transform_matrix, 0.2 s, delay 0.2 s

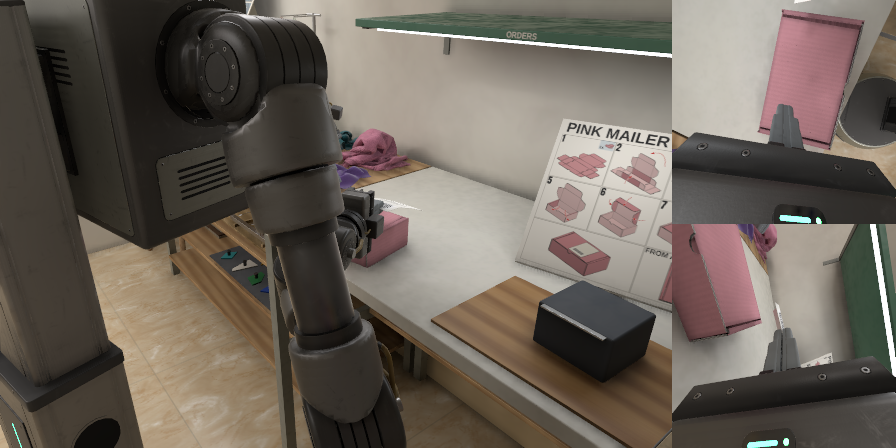R 444 -135 139, 97 24 -9, 9 1 100, 0. L 540 48 125, 17 -42 -89, -98 5 -21, 0. Base. Camera -289 -658 526, 69 59 -42, 64 -77 -2
right matrix: -0.245 0.086 0.966 0.444 0.970 0.009 0.245 -0.135 0.013 0.996 -0.086 0.139; gripper: 0.000
left matrix: -0.130 -0.977 0.170 0.540 -0.908 0.049 -0.415 0.048 0.397 -0.208 -0.894 0.125; gripper: 0.000
base: 0.000 0.000 0.000

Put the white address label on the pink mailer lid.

right matrix: -0.287 0.135 0.948 0.461 0.958 0.021 0.287 -0.046 0.019 0.991 -0.135 0.112
left matrix: -0.132 -0.977 0.170 0.540 -0.908 0.051 -0.415 0.048 0.397 -0.209 -0.894 0.125
